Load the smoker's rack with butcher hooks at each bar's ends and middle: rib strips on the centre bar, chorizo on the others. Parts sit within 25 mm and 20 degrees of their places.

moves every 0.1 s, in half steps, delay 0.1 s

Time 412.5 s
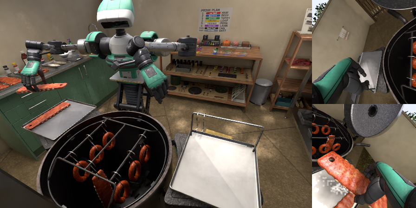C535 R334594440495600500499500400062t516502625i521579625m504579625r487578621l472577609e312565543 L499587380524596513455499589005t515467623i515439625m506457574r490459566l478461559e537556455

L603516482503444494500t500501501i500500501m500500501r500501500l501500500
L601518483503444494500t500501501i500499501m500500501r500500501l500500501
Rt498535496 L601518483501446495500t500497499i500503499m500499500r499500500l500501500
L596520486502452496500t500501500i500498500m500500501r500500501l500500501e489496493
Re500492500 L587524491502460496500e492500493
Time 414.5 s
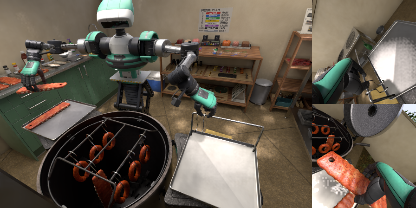C535 R334594440495600500498500400062t515502625i521579625m504579625r487579622l472577609e312564543 L545610379515594530409501542005t515468624i515439625m506457574r490460566l479461560e541564458

L506534510
L506520506
L502508503
L501502502
hold
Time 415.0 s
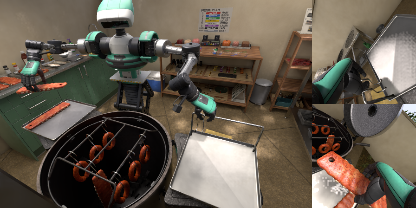C535 R334594440495600500498500400062t515502625i521579625m504579625r487579622l472577609e312564543 L546615381515594530409501542005t515468624i515439625m506457574r490460566l479461560e542565459

Lt500498500i500502500
Lt500496500i500504500
hold
Lt500496500i500504500
L501500502499500498500t500497500i500504500
Lt500497500i501504500
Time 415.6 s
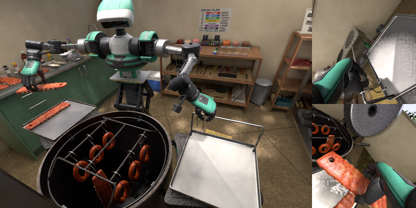C535 R334594440495600500498500400062t515502625i521579625m504579625r487579622l472577609e312564543 L546615381515594530409501542000t515463624i516443625m506457574r490460566l479461560e542565459

Rt502534497r500494499 Lt500497500i501505500
Lt500497500i501504500
Lt500496501
Lt500499500
Lt501496498i501506498m500500499r500500499l500500499
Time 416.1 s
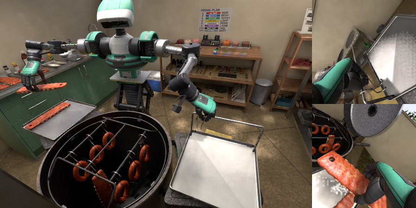C535 R334594440495600500498500400062t516502625i521579625m504579625r487578622l472577609e312564543 L546615381516594530409502542000t515460625i517448626m506457574r490460566l479461560e542565459

Lm500500497r500500497l501500497
Lt501495498i501506498
L500498500m500500497r500500497
L500494500m500500497r500500497l500499498
Rt499534496m500491498r501494499 L499488498m500500497
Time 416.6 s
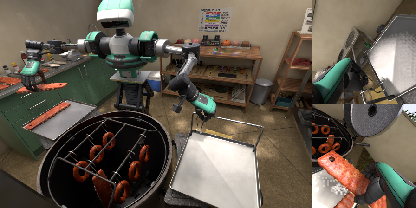C535 R334594440495600500498500400062t516502625i521579625m504579625r487578622l472577609e312564543 L546615381516594530409502542000t515459624i518450625m506457571r490460563l479461557e542565459

L498476497i500505498m500500497r500499498l500499498
L497464495
L494454494
L492448491r499499499l500500499
L484442484i501506498m500499499e477478481
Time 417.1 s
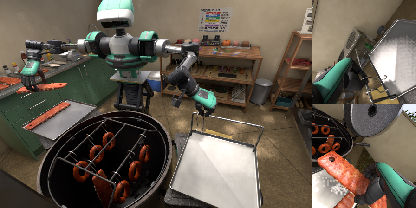C535 R334594440495600500498500400062t516502625i521579625m504579625r488578622l472577609e312564543 L545607379516594530409502542000t514460624i517450625m507457568r490459560l479460554e541564458

L475440480t501494498r500499499e471476478
L463442480501502502500r500499499e466476473
L452446481i501507498m500500499e464476477
L441444486498506504500t501493498r500500499l500499499
R503496501 L432446493496510505500i501508497m500500499r500500499
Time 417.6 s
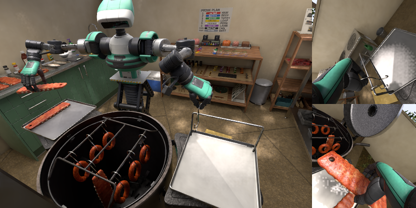C535 R334594440495600500498500400062t516502625i521579625m504579625r488578622l472577609e312565543 L536592374515594530409501542000t514459624i517450625m506456566r490458559l478460554e534558452

R509488492 L422446501494514506500m500500499
R520478479499500498500 L414448508493518508500t502491498i501508497m500500499r500499499
R536462458498502497500 L409450511493522511500t502489497m500500499l501500499
R554450441497504495500 L404450514492524514500i501508497m500500499r500499499
R563442429497504495500 L401450513490524515500t503487496i502509497m500499498r500500498l500500499
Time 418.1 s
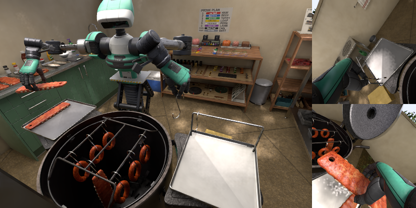C535 R339589434497600499497499400062t516502625i521579625m504579625r488578622l472577609e313564537 L514579375512597522417498556000t513461625i517452624m507456565r490457558l478459552e529553450

R565440425496504493500e528470412 L400450514490526515500t503486496i502510496e483476494
R565436425496502493500 L398450515490526515500t503485495e483470498
R566436427496502493500 L397448518490526515500i501512495l500499499e481468499
R566438427494504494500 L397448518490528515500e474470494
R566438427494504494500 L399450517490528515500e470474492
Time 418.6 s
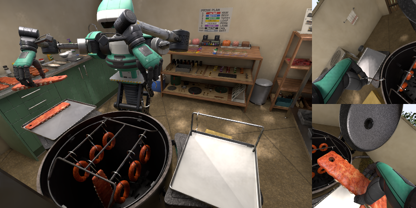C535 R357573414503600497494497400062t516502625i521579625m504579625r488578622l472577609e321556514 L486566378504599511433494574000t513459624i517451625m507455563r490458556l478458551e525547449

R565438425494504494500 L401452516490526515500
R564440426496504493500 L398450515490526515500r499499500
R556448438497504495500 L398450515490528515500
R544456452495504496500 L398450515490528515500
R525470472 L399450517490526515500e458476494
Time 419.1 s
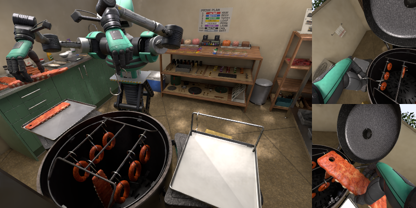C535 R373560395508599494490495401062t516502625i521579625m504579625r488578622l472577609e337548495 L459553381493600502455495589000t513459624i517451625m507455563r490457556l478458551e516542447

R509484488 L399450517490526515500
L403452516490524515500
L413456513492522514500
L428464511493518511500
L441470511493516508500
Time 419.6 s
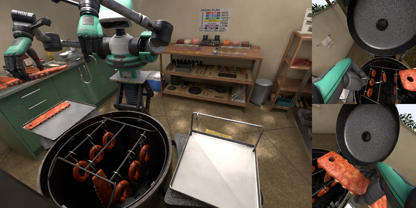C535 R375557392509599492490493401062t516502625i521579625m504579625r488578622l472577609e342546492 L434541385481598498475497597000t513459624i517451625m507455563r489457556l478458551e504536445

L458478508495512507500
L472484504497506506500
L484492505498504504500
L492494502
hold
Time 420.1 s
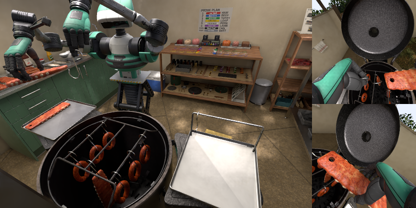C535 R375557392509599492490493401062t516502625i521579625m504579625r488578622l472577609e342546492 L425537386476597496483500599000t513459624i517451625m507455563r489457556l478458551e498535445

Lt503491497i502509496
L501500502t502494498i501506498m500501501r500501501l501501501
Lm500501502r500501502l501501502
Lm500501503
Rt498534497 Lr500501502l501501502
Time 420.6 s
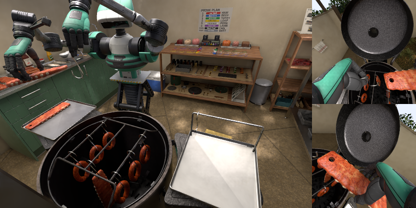C535 R375557392509599492490493401062t516502625i521579625m504579625r488578622l472577609e342546492 L424537386476597496483500599000t513459624i517450625m507456564r490458558l478459552e498535445

L500498504
Lm500500501
hold
hold
R510492497498496501500
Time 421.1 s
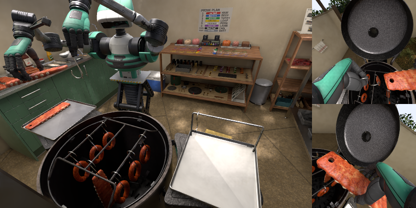C535 R375557392509599492490493401062t514502625i521579625m504579625r488578622l472577609e342546492 L424537386476597496483500599000t513460624i517451625m507456567r490459559l479460554e498535445

R517490490499494503500
R528486484499490505500
R533484481499490505500
R535486484498492504500t501534497r500494499
R533490490
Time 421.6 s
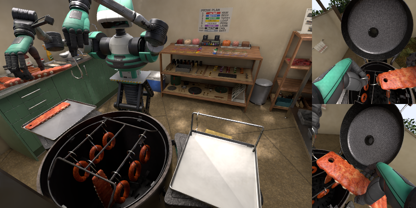C535 R381555388506599492497492400062t514502625i521579625m504579625r488578622l472577609e347545488 L424537386476597496483500599000t513460624i517451625m507456567r490459559l479460554e498535445

R532494495498498501500
R528496500
R520504502
R508512502
R498520501e490506503
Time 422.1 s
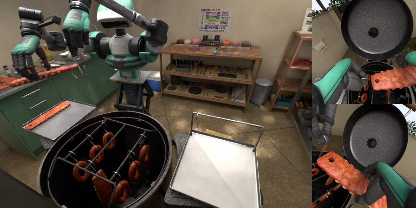C535 R387556387506599491498491400062t515502625i521579625m504579625r487578622l472577609e351544486 L424537386476597496483500599000t513460624i517451625m507456567r490459559l479460554e498535445

R494522501e487506505
R495520503
R497514502
R498508501
hold
